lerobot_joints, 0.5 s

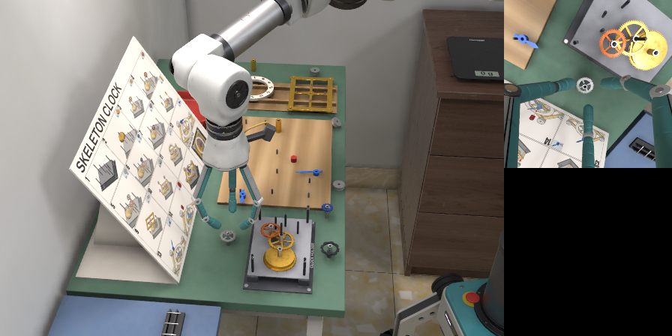R joints 101 3 -114 43 -68 80 139, 690 41 72, -1 0 -100, 23 97 0, 40, tips 0 -27 200, 23 13 200, -23 13 200. Torso joints 303. Base. Camera 770 931 946, -10 -76 -65, -99 15 -2
{"j1.pos": 100.6, "j2.pos": 3.2, "j3.pos": -113.6, "j4.pos": 42.9, "j5.pos": -68.3, "j6.pos": 79.7, "j7.pos": 139.3, "grip.pos": 23, "thumb_x.pos": 0.0, "thumb_y.pos": -26.6, "thumb_z.pos": 199.6, "index_x.pos": 22.7, "index_y.pos": 13.3, "index_z.pos": 199.7, "middle_x.pos": -22.6, "middle_y.pos": 13.4, "middle_z.pos": 199.9, "t1.pos": 302.8, "forward.pos": 0.0, "left.pos": 0.0, "turn_left.pos": 0.0}

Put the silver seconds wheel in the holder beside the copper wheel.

{"j1.pos": 98.6, "j2.pos": 2.1, "j3.pos": -114.2, "j4.pos": 39.8, "j5.pos": -68.8, "j6.pos": 78.5, "j7.pos": 138.6, "grip.pos": 23, "thumb_x.pos": 0.0, "thumb_y.pos": -26.6, "thumb_z.pos": 199.6, "index_x.pos": 22.7, "index_y.pos": 13.5, "index_z.pos": 199.7, "middle_x.pos": -21.9, "middle_y.pos": 13.1, "middle_z.pos": 199.9, "t1.pos": 302.9, "forward.pos": 0.1, "left.pos": -0.1, "turn_left.pos": 0.0}
